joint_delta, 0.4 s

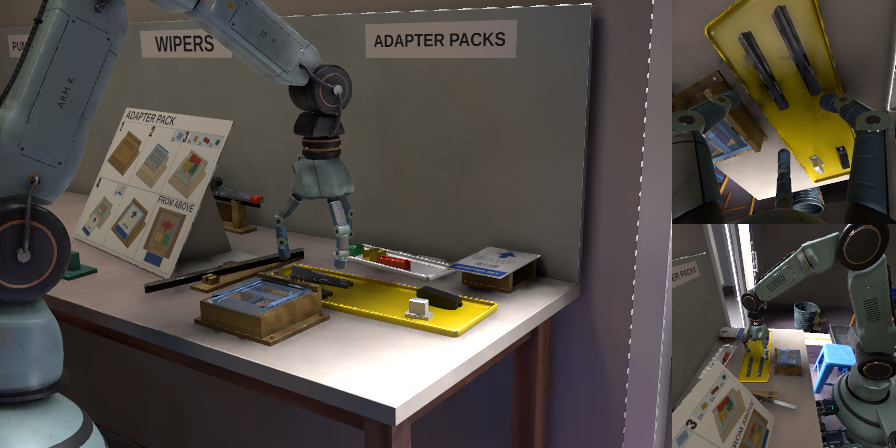R joints 9 9 107 2 53 38, 418 -63 77, -1 0 -100, 67 -74 -1, 97, tips 0 -61 147, 46 26 147, -47 27 147. Torso joints 145. Base. Camera -377 -942 414, 66 71 -24, 73 -69 -3

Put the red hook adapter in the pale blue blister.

R475629297492573544467t500514500i483490487m516490490 B500500500
